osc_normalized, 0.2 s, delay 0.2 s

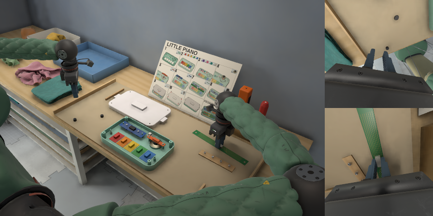R 798 -232 24, 0 0 -100, 100 -5 0, 13. L 533 376 130, 0 0 -100, -59 -81 0, 24. Camera 33 -596 802, 60 54 -59, 67 -74 1

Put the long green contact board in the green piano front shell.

[0.001, -0.002, 0.115, -0.002, 0.004, 0.014, 1.00, 0.000, 0.000, 0.000, 0.000, 0.000, 0.000, 0.58]
